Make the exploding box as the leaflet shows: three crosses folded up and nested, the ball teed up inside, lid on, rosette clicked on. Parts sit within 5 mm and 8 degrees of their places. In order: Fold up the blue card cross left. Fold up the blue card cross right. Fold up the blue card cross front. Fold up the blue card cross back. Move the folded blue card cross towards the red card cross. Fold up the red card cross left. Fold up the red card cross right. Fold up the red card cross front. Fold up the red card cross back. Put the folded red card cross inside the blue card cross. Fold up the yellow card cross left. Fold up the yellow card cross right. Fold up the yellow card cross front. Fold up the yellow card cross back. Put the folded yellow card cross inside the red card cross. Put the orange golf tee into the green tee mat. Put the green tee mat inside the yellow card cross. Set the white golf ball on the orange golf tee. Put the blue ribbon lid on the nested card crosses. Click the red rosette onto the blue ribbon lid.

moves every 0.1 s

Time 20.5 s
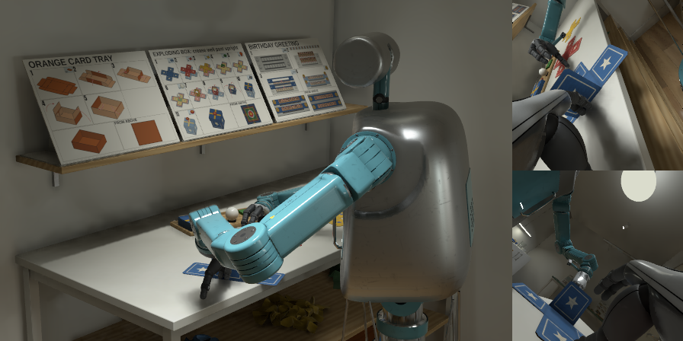C513 R498668756474558423481419445070t515504625i521589626m504590625e578640806 L475680691482598500470495405096t515528614i521379614m504378615e499625602

hold
hold
hold
R499506495e499506494 L500504503
R497511491501500500500e497511488 L501508505500501500500
R497511491 L501509505
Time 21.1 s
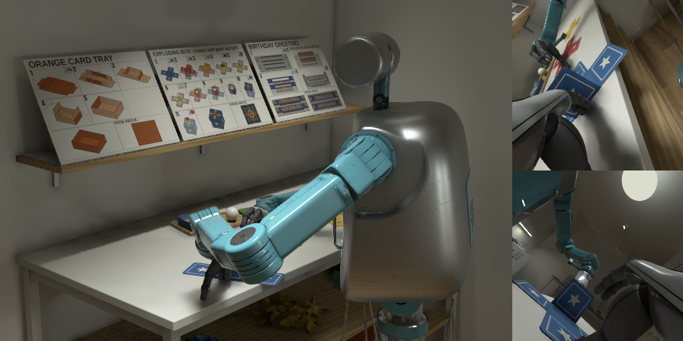C513 R497671754474559423482419444070t515504625i521589626m504590625e577642804 L475682692482598500469495405096t515528614i521379614m504378615e499626603

R498507493 L501507503
R498503494 L501505501
R497502494
R497502493
R498501493t500497500 Li500500501m501499501
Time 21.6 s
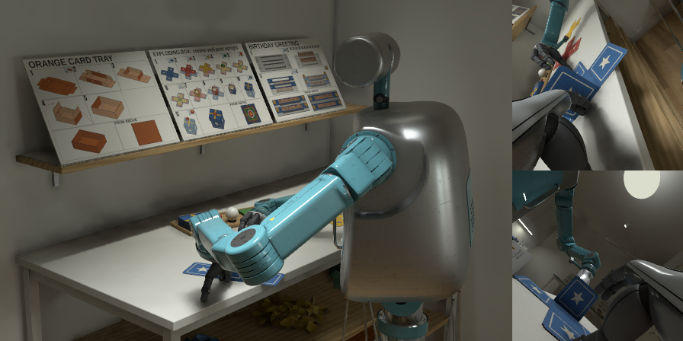C513 R495672751474559424481419444068t515506625i521589626m504590625e576644801 L476682693482598502469497405096t515528614i521379614m503379615e500627604

R498501494
R499500495t500496499 Lm501498501
R499496497499500501500 Lm501498500
R500492499497500501500
R500488501494500502500
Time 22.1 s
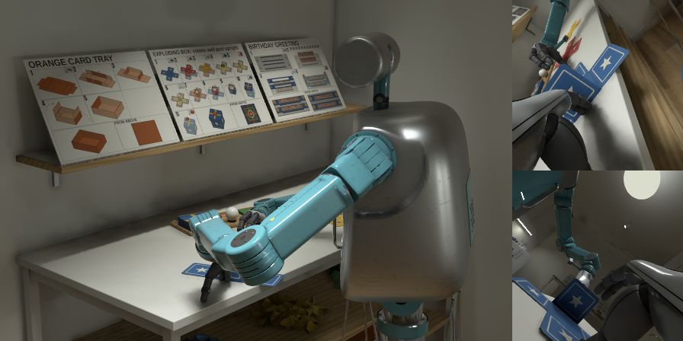C513 R495670749474558423482419445073t515501624i521589626m504590625e576644801 L476682693482598503469497405096t515528614i521379615m504378615e500627604

R500485501492500503500
R499484498494500502500t500502501e502506494 Li500500499
R498483494
R497482489502500499500t500503501 Lm502499500
R495482485507500498500t501504501
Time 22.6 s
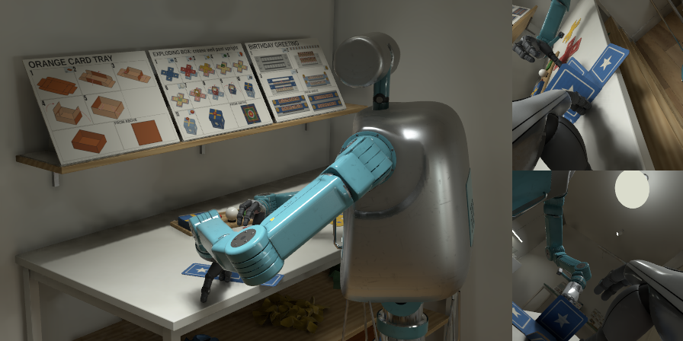C513 R494661747473553420483415450074t515501624i521589626m504590625e577645801 L476682693482598503469497405096t515528614i521379614m504378615e500627604

R493484481511499496500t501505500
R493487478513500495500
R493489476514500496500t500505500 Li501499500
R493492475514500496500
R492495476513500496500
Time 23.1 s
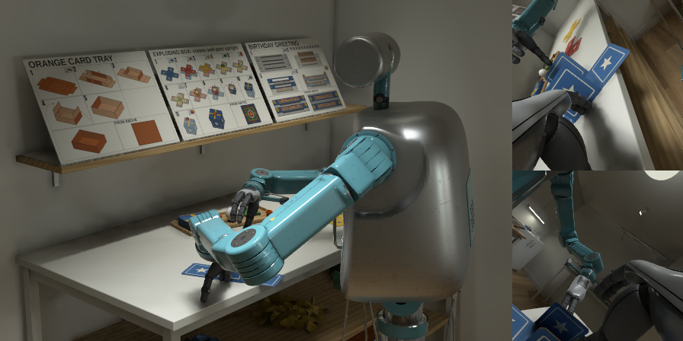C513 R491654736478573436478432430068t515507624i521589626m504590625e571637806 L475682693482598502469497405096t515528614i521379614m504377615e500627604

R493498479510500496500t501500500
R498499495502500499500t501498500 Li500499500m501500501
R504502513494500502500e511503503 Lm501501501
R507503522491501503500t501497500
R506503523489501504500
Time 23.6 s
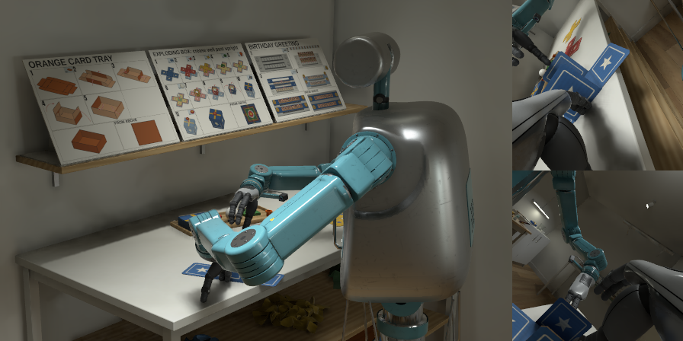C513 R491654736479575437476433429069t515506624i521589626m504590625e571636807 L475682693482598503469497405096t515528614i521378614m504378615e500627604

R508507526486500504500
R509512530484499505500t500499500
R509517529485500505500
R508519525487500504500 Li500501500
R504512514492500502500
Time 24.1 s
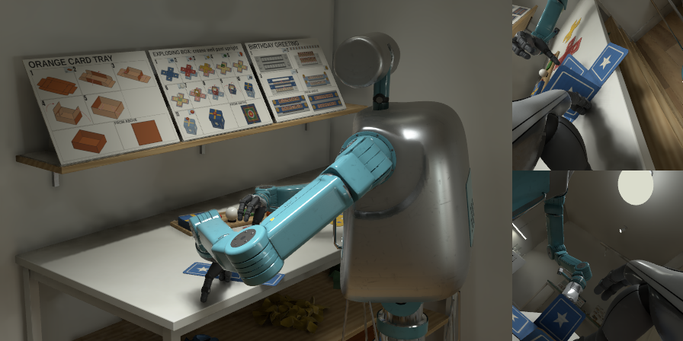C513 R496660750473554420483416449070t516504624i521589626m504590625e578644802 L476682693482598503469497405096t515528614i521378614m504378615e500627604

R501504505498500501500
hold
Lm500501500
R499500499
R499499496501501499500 L499504500497501500500
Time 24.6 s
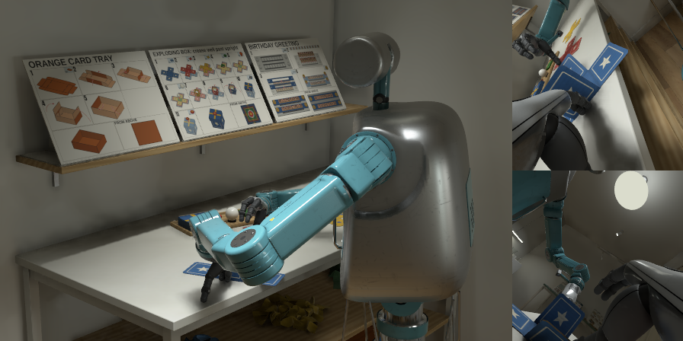C513 R496661751473552419484415450070t516504624i521589626m504590625e578644802 L476683693482598502469497405096t515528614i521378614m504378615e500627604

R499498493501502499500 L498504500498502500500m501501501
R499500493 L499504500498502500500
R498501495
R498499494501500499500 L500504499
R497496492502500499500t499500500
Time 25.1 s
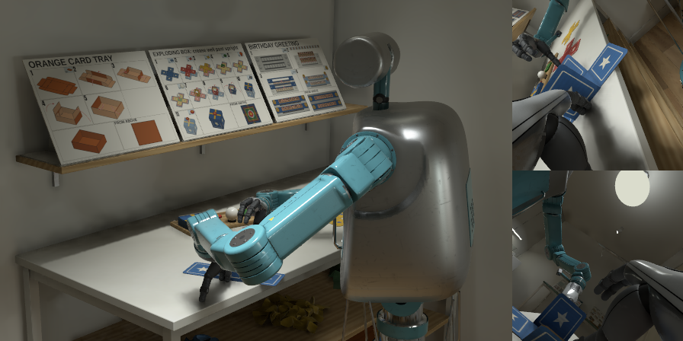C513 R495661748472553420482415450070t516504624i521589626m504590625e579645801 L475683693482598503467497406096t515528614i521378614m505378615e499627604

R495491486506500498500e495491508 Li500501501m500500502
R492488480511500496500
R491487479511500493500
R491489479509500492500
R490492479507500492500 Lm499500501
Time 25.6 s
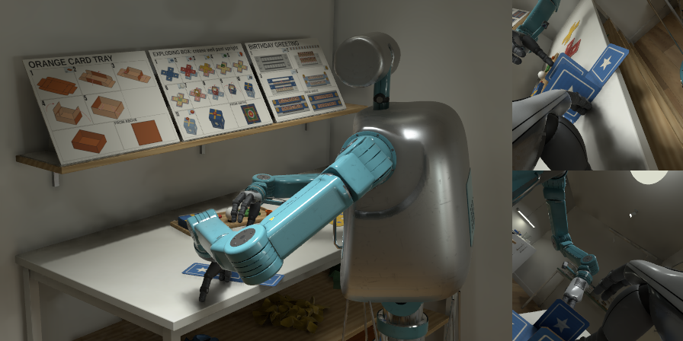C513 R491655738478568430475427437070t515504624i521589626m504590625e573638806 L475682693482598503467497406096t515528614i521379615m505378616e499627604

R490494479505500492500
R490497480501500493500 L500504498
R491499482496500495500 L499504497
R492501487490501498500t501499500 L499504497
R494502491486502500500 L499504497i500501500
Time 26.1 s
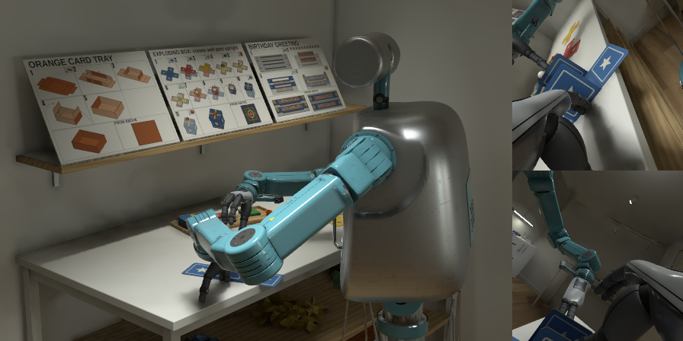C513 R487654728486568429467429438070t515504624i521589626m504590625e566639802 L475682692482598503467497406096t515528614i521379614m504377616e499626604

R495504494484503501500 L499504497m499502501
R495506495485503501500
R495508491e499510486 Lm500504501
R495510487499500499500
R494513484 L499504497i500501500m500505501
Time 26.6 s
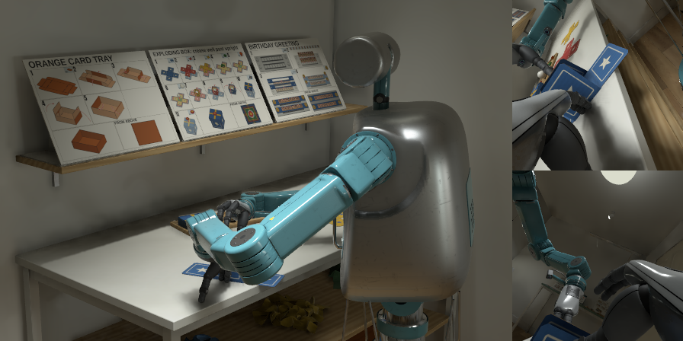C513 R484656724483554417466418454070t516504624i521589626m504590625e566646793 L475683692482598503467497406096t515528614i521379614m504376615e499626604

R494514483501500499500
R494516484 L499503496i500501501
R495517486 L498503494m500505502
R496519489 L498502493m500505502
R497519491 L498501492i500502501m500506502
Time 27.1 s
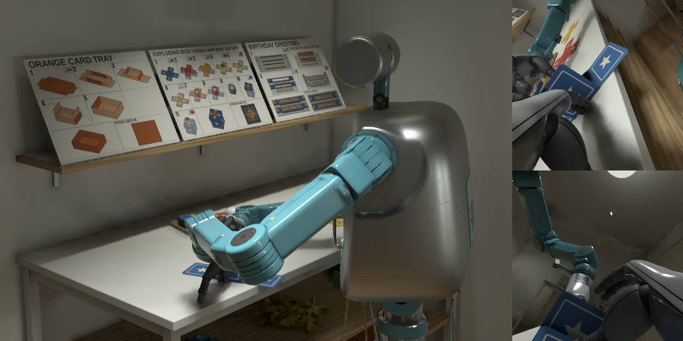C513 R482664716483555418465419453070t516504624i521589626m504590625e562649785 L474683691482598503467496406096t515528614i521378614m504377614e500626603

R498512495
R499504498 L499501497i500502501m501504502
Rt499498500
hold
Rt498497500
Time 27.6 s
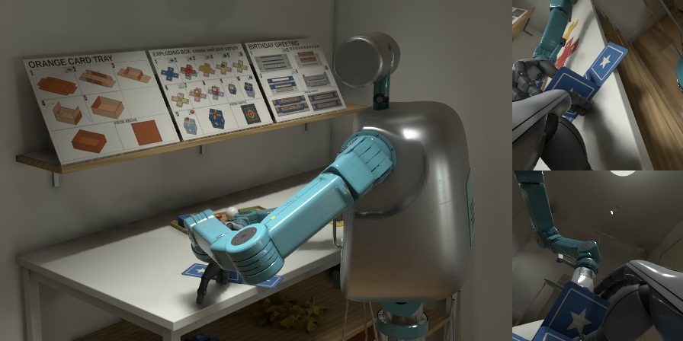C513 R481668714483555418465419453068t516506625i521589626m504590625e561650783 L474682689482598502467496406096t515528614i521379615m504379616e500625602

Rt498496500 Lm501502502
hold
Lm501502501
Rt498495499 Li500499500m501502501
hold
Rt498494499 Lm501501501
Lm501501500
hold
Rt497494499 Lm501501500
hold
Rt497493500
R500500502t497491500i500503500m500502500 L500501499500500499500t500497502i500505503m500503502
R502494507502501500500t497484499i500508500m500508500 L499497495506501496500t500493505i500510507m500508506
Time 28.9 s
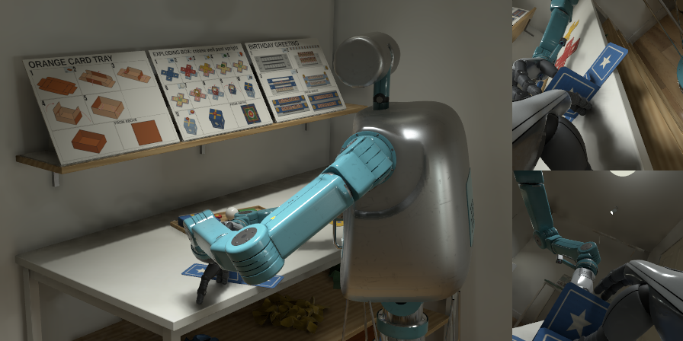C513 R481667714483555418465419453073t514503625i521591626m504591625e561650783 L474682689484599504467498406096t515527615i521381616m504380617e500625602

R506487513505501501500t498478496i500510500m500513500 L498492490512501493500t500488507i500514509m500511508
R510483515509500504500t500476493i500515497m500516499e509487529 L497489489515501492500i500514507m500512507
R511485516513499506500t502486494i500517494m500517496 L497489490516501492500t500493504i500515505m500512505
R511491517515499506500t502491495i500518491m500517492 L496490490517501491500t500496502i500513502m500512502
R511495518516499506500t500496496 L496490490517501491500t500495502m500511501
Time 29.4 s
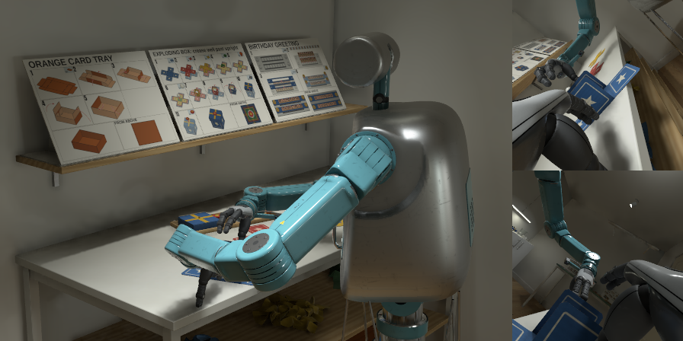C513 R486662723478570432471429436096t515476617i521615619m504616620e566643797 L473676685500595532467530410096t515514622i521403625m504399625e505626595

R511496518517499505500 L497490490517501492500t500492502i500505500m500512500
R510496517518500503500t501499499 L497490491517501492500t500489502i500505500m500505500
R504495504517500498500 L497491491517502491500i500506500m500505500e505508502
R496494490516500493500t501500500 L497491491517502491500t500493500m500504500
R492493483516500491500 L496491490516501491500t500495500
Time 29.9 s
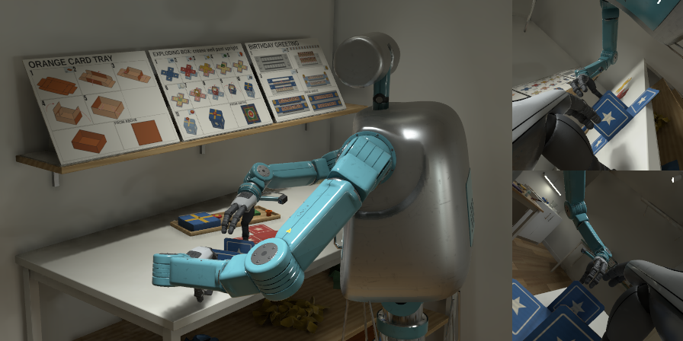C513 R488660726481589457470454417096t515475616i521619616m504619617e563631807 L471670680515579560473561426076t515501624i521411625m504409625e509630595

R492493481517500491500e463473494 L497491490516501491500t500495500
R493494482517500492500e463474490 L498491491517501491500i500502501
R493495484516501492500 L498492492515501492500t500491501i500506501m500503500e502515513
R496497490510501495500 L498495495509501495500t500498500i500501500m500501500e503512511
Li500498500m500499500e501505505
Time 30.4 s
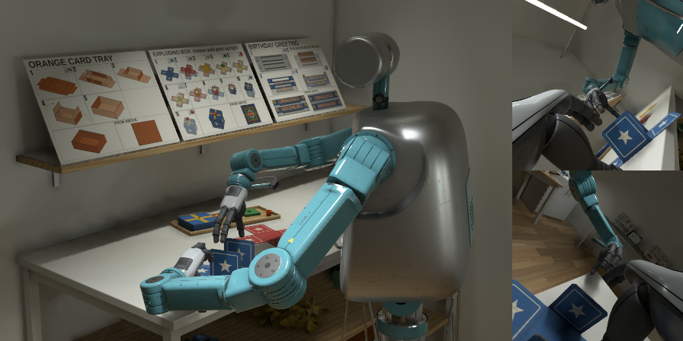C513 R485658720493598481465480409096t515475616i521619616m504619617e545619802 L470665677525560576481580444066t515494625i521414626m504412625e511637600

hold
R500500500 L500500500500500500500i500498500m500499500
hold
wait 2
L500501501
R501500499
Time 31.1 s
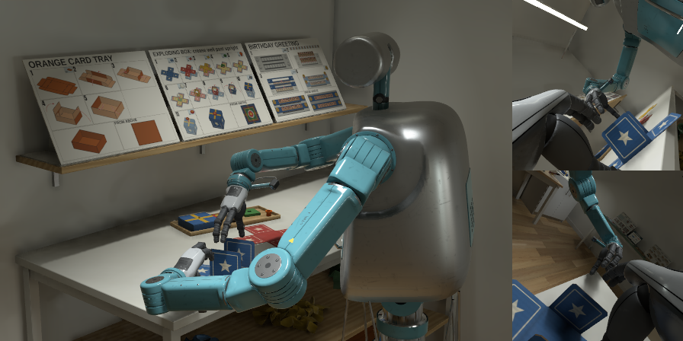C513 R485658720493598481465479409096t515475616i521619616m504619617e545619802 L471666677525560576481580444070t515496624i521411626m504411625e511637600

L500500501
hold
hold
hold
R500509502504500498500t500504503i500494504m500495504
R500520503509500496500t500511507i500489507m500489507
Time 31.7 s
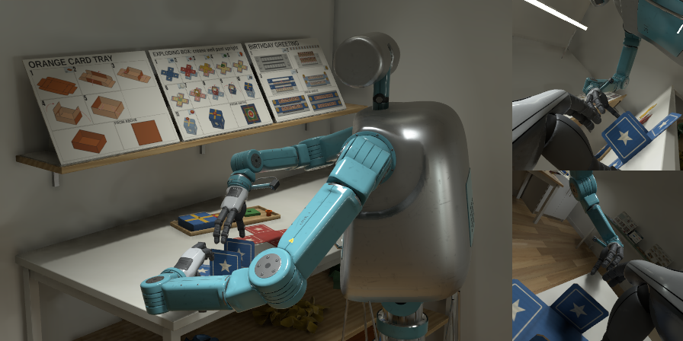C513 R486659720494598483465482408096t515476616i521618617m504619618e545619802 L471665677525560576481580444070t515496624i521411626m504411625e511637600

R500527502510500496500t500511506i500488507m500488507
R500529501510500497500t500508504i500487506m500487505
R500526500508500497500t500508503i500494503m500495502
R500521500506500498500i500497501m500496500
R500512500i500498501m500497500
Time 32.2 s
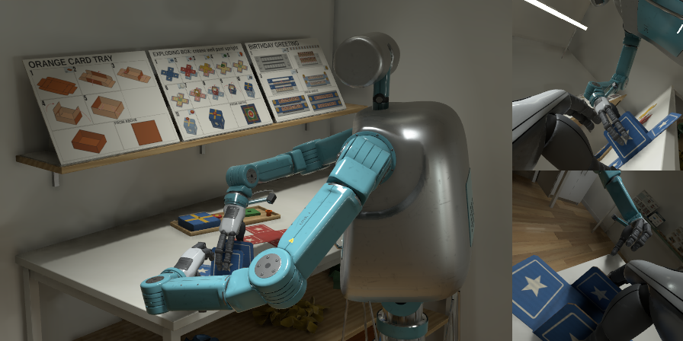C513 R486673721500600499464499407096t515490624i521603625m504604625e541621797 L471666677525560576481580444070t515496624i521411626m504411625e511637600

R500504500501500500500i500499500m500501500
Rt500515503i500493502m500495501
Rt500501500i500501500m500499500
Rt500507501i500496501m500497500
Rt500512501i500492501m500496500
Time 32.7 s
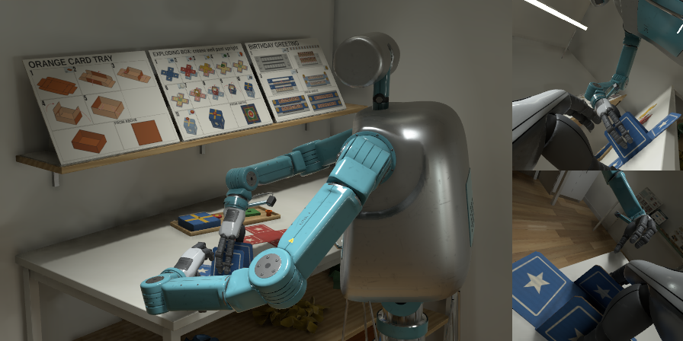C513 R486674721500600500464500407088t515497625i521599626m504601626e541621796 L471666677525560576481580444070t515496624i521411626m504411625e511637600

Rt501523502i500485502m500492500
Rt501535498i500479500m500487500
R500500500500503500500t502533496i500482499m500488500
R500500500500515500500t501521496i499486497
R501502500500528499500t502517494i499478494m500488498
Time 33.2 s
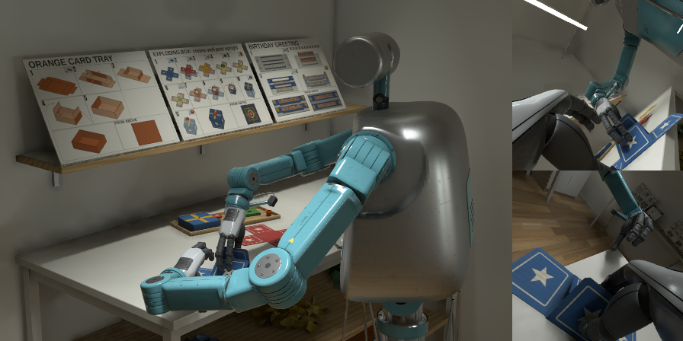C513 R486674721500600500456500410032t516533625i521574628m504586626e542622797 L471666677525560576481580444070t515496624i521411626m504411625e511637600

R501502500500539499500t502522490i500475491m500473496e512516501
R500500500501546500500t500498499i501496498m500488499
R499499500500550501500t499478504i500520503m500510501
R499499500500552501500t499493503i500503502m500498501
R500500500500552500500t499487502i500505501m500499501
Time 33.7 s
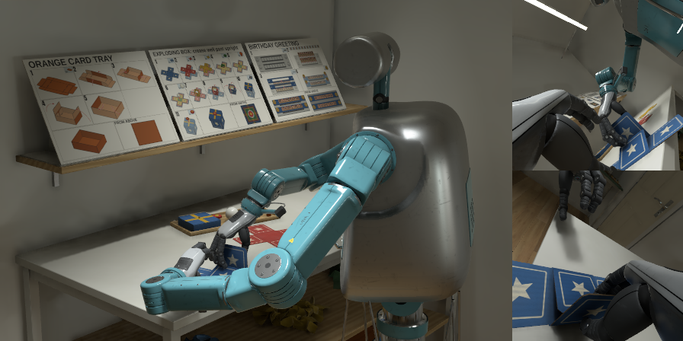C513 R486674721501600499404500473030t516529624i521571625m504576625e546633792 L471666677525560576481580444070t515496624i521411626m504411625e511637600

R500500499501552500500t499489501i500505500m500500501
R500500499501552500500t499482501i500515500m500512500
R500500500501548500500t500481500i500517500m500516500e490513454
R501500500501530500500t500485500i500514500m500514500
R501500500501511500500
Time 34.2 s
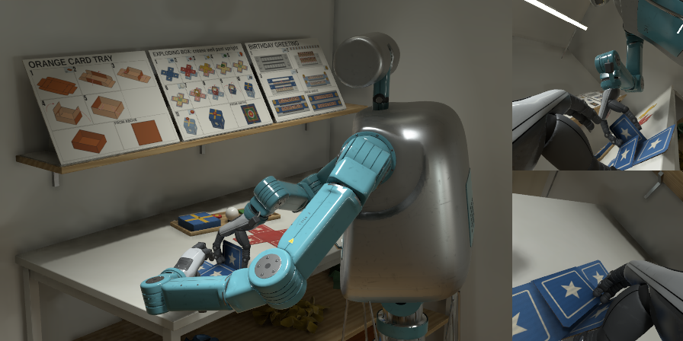C513 R486674721499600499415500553062t515509624i521586625m504586625e542642771 L471666677525560576481580444070t515496624i521411626m504411625e511637600

R500500500501502500500m500504500
R500501500
hold
R501499500t500497500i500503500m500503500
R501489500501494499500t500492500i500508500m500508500 L501501501
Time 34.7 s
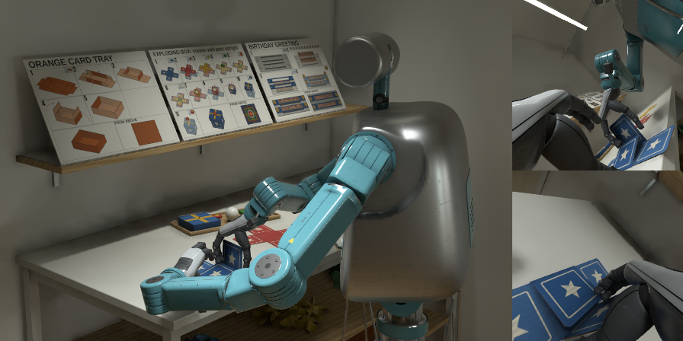C513 R486674721499600500416500555071t515504624i521590625m504590626e542642770 L471666677525560576481580444070t515496624i521411626m504411625e511637600

R500479500502489499500t500487500i500510501m500513500 L502501503
R499472501502485500500t500484497i500516497m500516498 L502501504
R501470501502483500500t500483494i500516494m500517495 L502501505
R504473505503482499500t500484492i500517491m500517492e494484519 L502502506
R506480511503481499500t501486492i500516490m500514492 L502502506
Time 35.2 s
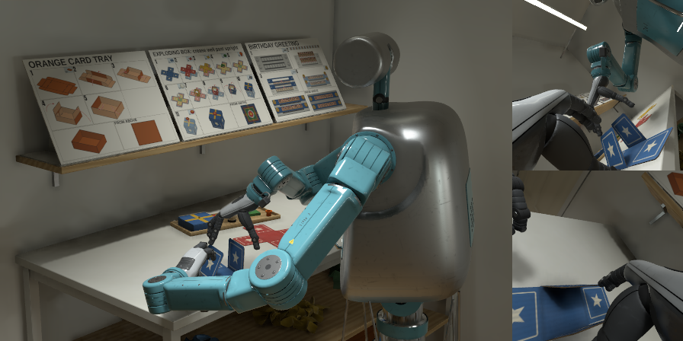C513 R487660722500600504405499530096t515481619i521609623m504613621e539635777 L472666680525560576481580444070t515496624i521411626m504411625e511638601

R509489518503481499500t499491495i500510493 L502502507
R513497523502482499500t500495497i500506494 L503502508
R515502527502482499500i500503497 L503502507
R516506529503482499500 L502502507
R516507529503482499500 L502502507
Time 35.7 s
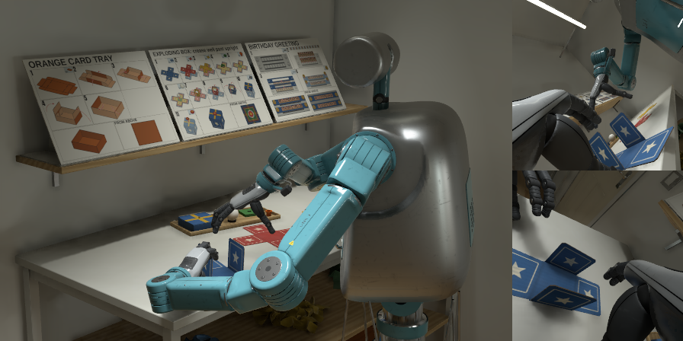C513 R494658735499600509400499495096t515472614i521621614m504622616e548631796 L473667683525560576481580444070t515496624i521411626m504411625e512639602

R516507529502482499500e532487539 L502502506
R516506530502482500500e534483537 L502501506
R516507530503482500500 L502501506501500499500
R516508528503482499500 L502501505
R514511526502482499500 L502502504
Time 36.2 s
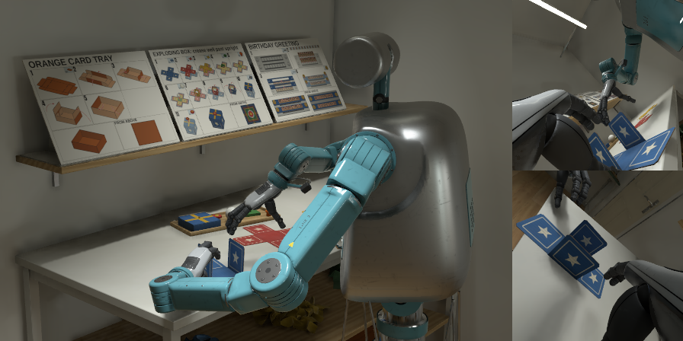C513 R502662751495599513408501461096t515472614i521621614m504622616e567623814 L474668687526559577482581444070t515496624i521411626m504411625e512641604

R511516521502482499500 L502501504
R508521515503483499500 L501501504
R505525508503483499500 L501501503
R502528504502484499500 L501501503
R501524501501487500500 L501501503
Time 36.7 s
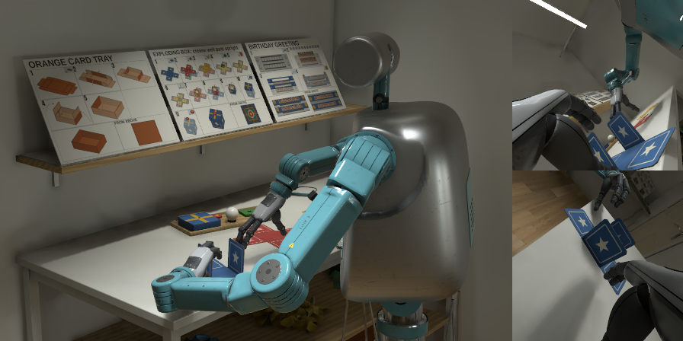C513 R506674758492598516425505434096t515472614i521621614m504622616e577620819 L475669688526559577482581444070t515496624i521411626m504411625e512641605

R501517500501491500500
R500509500 L500500501
hold
R500500500500500500500
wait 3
B500500499
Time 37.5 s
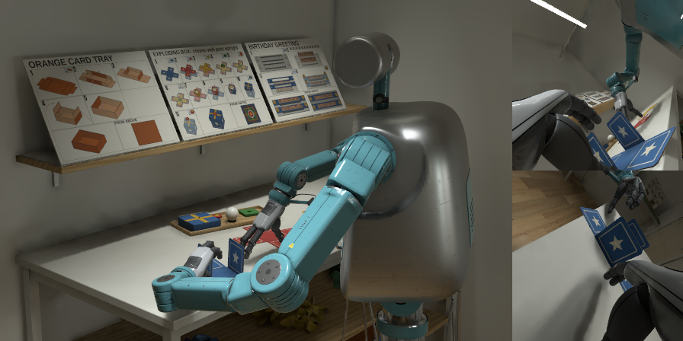C513 R506679758491598516431505428096t515472614i521621614m504622616e577621819 L475669689526559577482581444070t515496624i521411626m504411625e512642605

R499500500500499500500 L501500500 B500501498
R499500501 L501500500500499500500 B500503497
R499500501500499500500 L501500499 B500504496
L502500499500499500500 B500504495
R499500501500499500500 L502500500500499500500 B500504495
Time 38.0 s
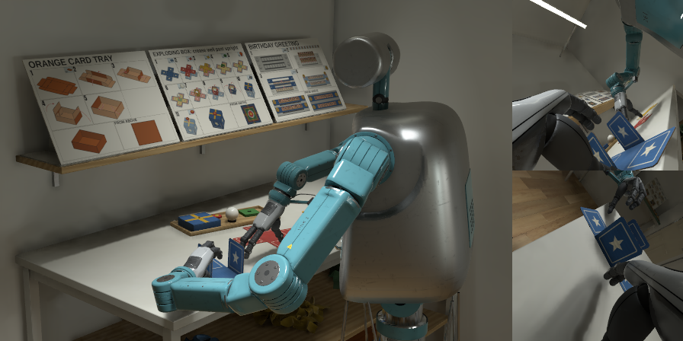C513 R506679758491598516431505428096t515472614i521621614m504622616e578620818 L475669689526559577482581444070t515496624i521411626m504411625e512642604

L502500500500499500500 B500505494
R499500501500498500500 L502500500500498500500 B501506493
R499500502 L502500500 B501506493
R498501503500498500500 L502500500500498500500 B500507492
L503500500500498500500 B500508491
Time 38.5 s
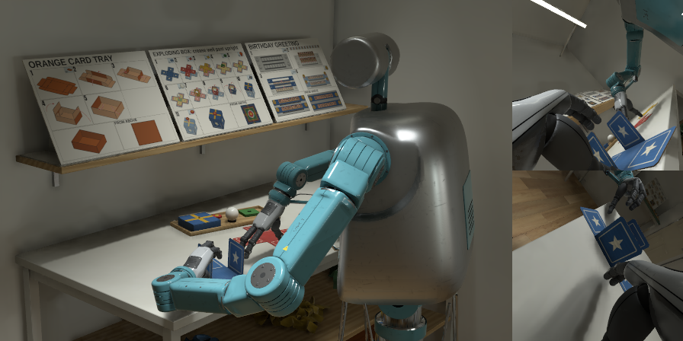C513 R506679758491598516431505428096t515472614i521621614m504622616e580620815 L475669689526559577482581444070t515496624i521411626m504411625e510642601

R499500501500498500500 L504500499500498500500 B500508490
R498499502500498500500 L503501500500498500500 B501509489
R497500503500498500500 L504500500500498500500 B501510489
R497500503500498500500 L504500500500497500500e504498493 B501510488
R498500502500497500500 L504500499 B500510488
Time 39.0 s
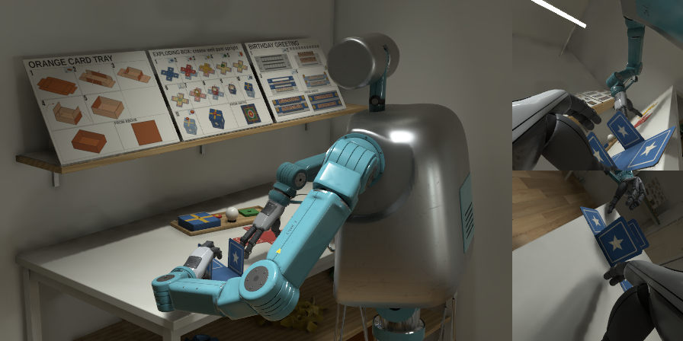C513 R506679758491598516431505428096t515472614i521621614m504622616e583619811 L475669689526559577482581444070t515496624i521411626m504411625e507642597

R498500503501497500500 L505500500500498500500 B500511487
R498500503500497500500 L505500500500497500500 B501512486
R497500503500497500500 L504500499500497500500 B501512486
R497500503500497500500 L504500500500497500500 B501513485
R497500503500497500500 L505500500500497500500 B501513484
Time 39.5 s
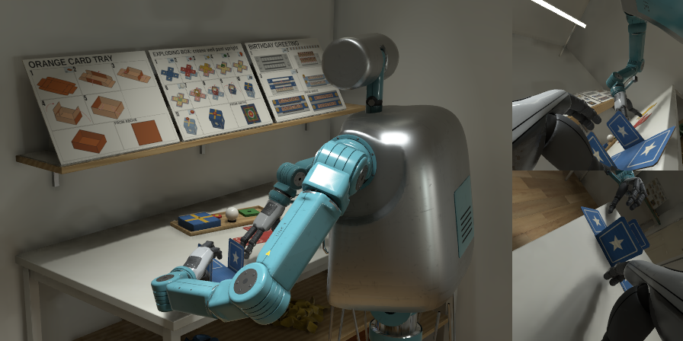C513 R506679758491598516431505428096t515472614i521621614m504622616e586618806 L475669689526559576481581444070t515496624i521411626m504411625e502642592

R497500503500497500500 L506500499500496500500 B501514484
R497500503500497500500 L506500500501496500500 B500514484
R497500503500497500500 L506500500501497500500 B500514483
R497500504500496500500 L506500500500497500500 B501515483
R496500504500496500500 L505500500500496500500 B501515483
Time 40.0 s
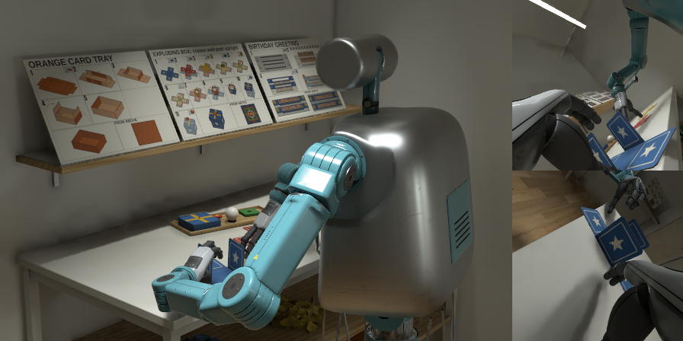C513 R507679758491598516431505428096t515472614i521621614m504622616e590617798 L475669689526559577481581444070t515496624i521411626m504411625e496642587

R496500504500496500500 L505501499500496500500 B501515482
R497500504500496500500 L507500500500496500500 B501516481
R497500504500497500500 L506499500500496500500 B501516481
R496500504500497500500 L506500499500496500500 B501516481
R497500504500496500500 L507500500500496500500 B501516481
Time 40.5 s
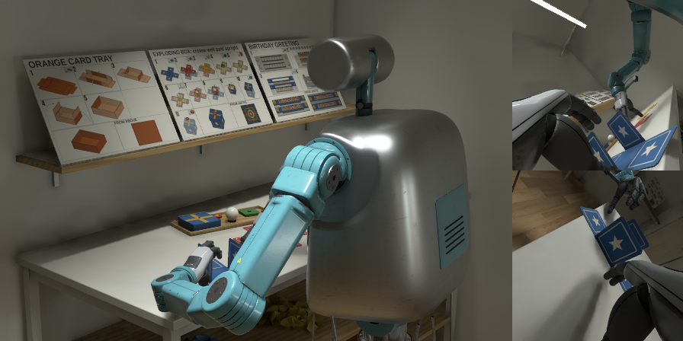C513 R506679758491598516430505428096t515472614i521621614m504622616e593617790 L475669689526559577482581444070t515496624i521411626m504411625e490642582

R497500504500496500500 L507500500500497500500 B501516481
R496500504500496500500 L506500500500496500500 B501517481
R496500505500496500500 L506500500500496500500 B501517480
R496500504500496500500e494496501 L507500499500496500500 B501517480
R496500504500496500500 L507500500500496500500e505499493 B501517480
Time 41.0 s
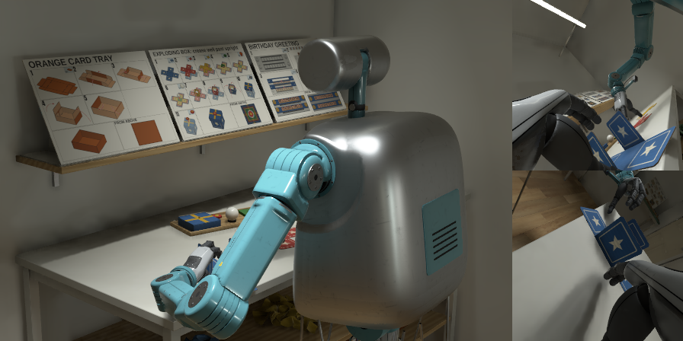C513 R507679758491598516430505428096t515472614i521621614m504622616e595616782 L475669689526559576481581444070t515496624i521411626m504411625e482642577

R496500504500496500500 L506500500500496500500e505499494 B501517480
R497500504500496500500 L506501499500496500500e507501494 B501517480
R497500504500496500500 L507500500501496500500e508501495 B501517481
R497500505501496500500 L507500500500496500500e508501495 B501517481
R496500505501496500500 L506500500500496500500e508501495 B501516480
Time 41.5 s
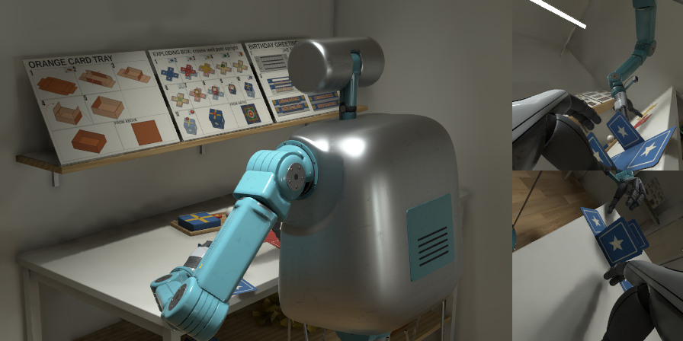C513 R507679758491598516431505428096t515472614i521621614m504622616e595616772 L475669689526559576481581444070t515496624i521411626m504411625e473642574

R496500504500496500500 L506500500500496500500 B501516480
R496500504500496500500 L507500500500496500500 B501517481
R496500504500496500500 L507499499500496500500 B501517481
R496500503500496500500 L506500499500496500500 B501516481
R497500504500496500500 L506500500500496500500 B501516481
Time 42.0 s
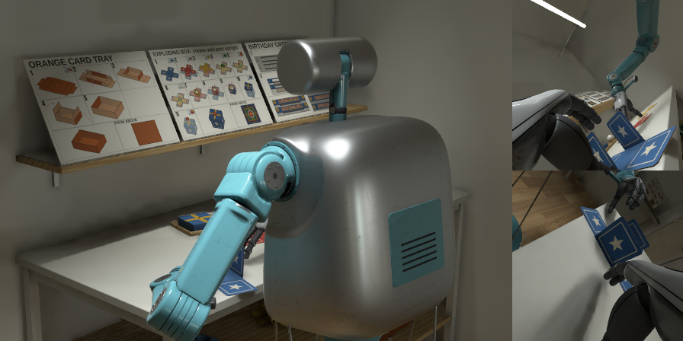C513 R506678758491598516431505428096t515472614i521621614m504622616e595616764 L475669689526559576481581444070t515496624i521411626m504411625e465643572

R497500505500497500500 L506500500500496500500 B501516481
R497500504500497500500 L506500500500497500500 B501515482
R497500503500496500500 L506500500500497500500 B501515483
R497500504500496500500 L506500500500497500500 B501515483
R497500504500497499500 L505500499500496500500 B501514483
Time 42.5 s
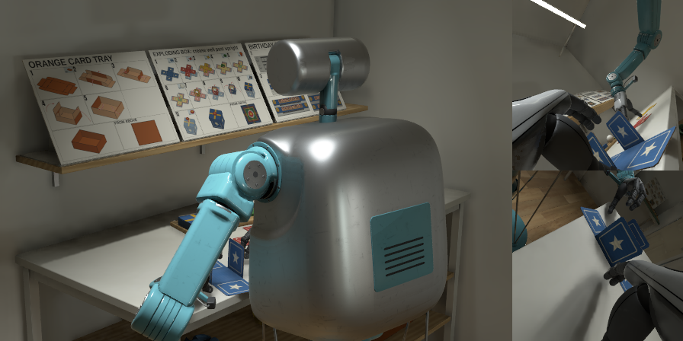C513 R507679758491598516430505428096t515472614i521621614m504622616e594617755 L475669690527559576481581444070t515496624i521411626m504411625e458645571

R497500503500497500500 L505500500500496500500 B501514483
R497500503500497500500 L506500500500497500500 B501514484
R497500503500497500500 L505500500501497500500 B500513485
R497500504500497500500 L505500499500497500500 B500512485
R498500503500497500500 L506500500500497500500 B501512485
